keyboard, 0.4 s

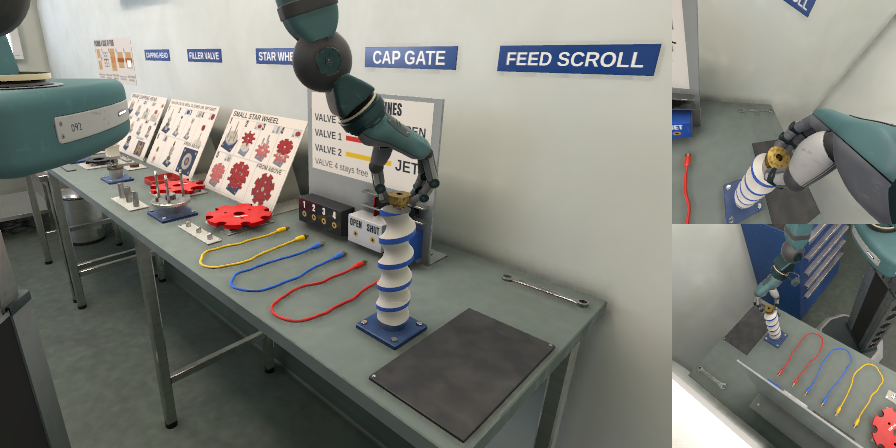R 101 202 655, 2 97 24, 100 -1 -5, 30, tips 16 23 125, 24 68 126, 7 67 125. Camera 1268, 0 36 93, 100 -1 0

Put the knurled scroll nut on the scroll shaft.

> z21 thumb -1 -11 0 index 0 15 -1 middle -1 13 0
